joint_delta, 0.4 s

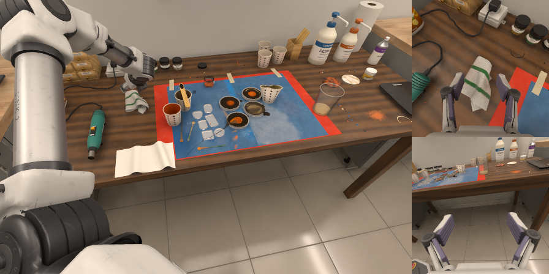R joints 112 43 96 86 -63 18, 597 -342 827, 65 73 -21, 73 -68 -11, 96. L joints 130 47 89 -111 -48 -57, 553 698 859, 19 69 -70, 97 -26 0, 63. Torso joints 578. Camera 120 44 1387, 54 36 -76, 56 -83 0

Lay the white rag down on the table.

R500499500501501500500 L617500553545426432500
